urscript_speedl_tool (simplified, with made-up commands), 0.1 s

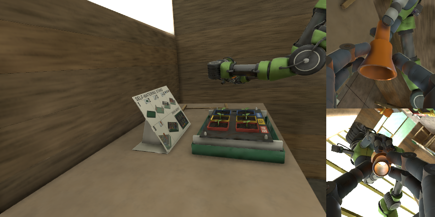R 402 86 1123, -34 6 -94, 70 68 -22, 17, tips 0 -18 145, 12 16 146, -12 16 146. L 393 73 1060, 48 44 75, 51 -84 17, 30, tips 0 23 145, 12 -21 146, -12 -26 147. Base. Camera 356, -2 22 98, 100 9 0

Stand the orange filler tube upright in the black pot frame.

right: speedl(in_tool([0.020, 0.000, -0.042, 0.00, 0.00, 0.00]), a=5)
right: rq_move(208)
right: set_thumb([0.000, -0.017, 0.001])
right: set_index([0.000, 0.018, 0.001])
right: set_middle([0.000, 0.000, 0.000])
left: speedl(in_tool([-0.007, -0.004, -0.008, 0.00, 0.00, 0.00]), a=5)
left: rq_move(225)
left: set_thumb([0.000, 0.000, 0.000])
left: set_index([0.000, 0.000, 0.000])
left: set_middle([0.000, 0.000, 0.000])
set_base([0.000, 0.000, 0.00])
